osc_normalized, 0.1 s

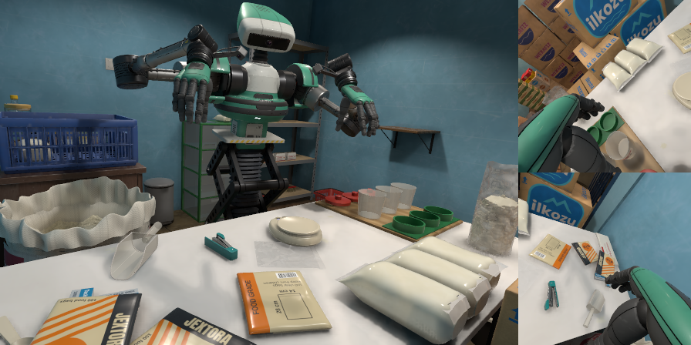R 520 -388 1037, 5 -2 -100, 89 -45 5, 96, tips 15 -12 123, 21 106 124, 4 106 125, -13 107 122, -28 104 102. L 538 74 1021, 0 0 -100, -100 0 0, 96, tips 15 12 123, 21 -106 124, 4 -106 125, -13 -107 122, -28 -104 102. Base. Camera 1239 -603 1083, -86 46 -22, 46 89 7

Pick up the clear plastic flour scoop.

[-0.012, -0.005, 0.000, 0.008, 0.019, -0.020, -1.00, 0.000, 0.000, 0.000, 0.000, 0.000, 0.000, 0.000, 0.000, 0.000, 0.000, 0.000, 0.000, 0.000, 0.000, 0.000, 0.000, 0.000, 0.000, 0.000, 0.000, 0.000, -1.00, 0.000, 0.000, 0.000, 0.000, 0.000, 0.000, 0.000, 0.000, 0.000, 0.000, 0.000, 0.000, 0.000, 0.000, 0.000, 0.000, 0.000, 0.000]
